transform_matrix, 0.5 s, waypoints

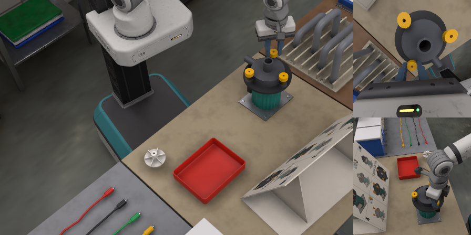R 610 225 169, 0 0 -100, -43 -90 0, 26. Camera 1514 -575 1368, -56 27 -78, 53 84 -9
matrix: 0.905 -0.426 0.004 0.610 -0.426 -0.905 -0.001 0.225 0.004 -0.001 -1.000 0.169; gripper: 0.026

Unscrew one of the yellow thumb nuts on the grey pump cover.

matrix: 0.713 0.701 0.006 0.609 0.701 -0.713 -0.005 0.224 0.000 0.008 -1.000 0.170; gripper: 0.016
